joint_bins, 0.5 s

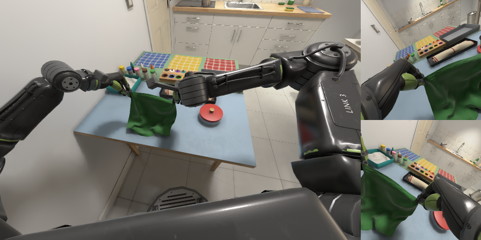R joints 102 31 -98 126 48 -86 116, 466 -42 165, 21 21 -95, 96 -23 16, 0, tips 12 51 122, 22 45 124, 3 51 127, -12 47 122, -27 49 110. L joints 64 52 -52 108 68 -61 34, 537 156 170, 9 -31 -95, -92 33 -19, 0, tips 15 -44 125, 22 -51 126, 6 -48 125, -13 -46 122, -28 -49 109. Torso joints 336. Base. Camera 97 -9 517, 60 -9 -79, -14 -99 0

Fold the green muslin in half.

122 133 116 108 116 151 117 0 128 128 128 128 128 128 128 128 128 128 128 128 128 128 128 131 109 117 98 124 137 116 0 128 128 128 128 128 128 128 128 128 128 128 128 128 128 128 127 128 128 128
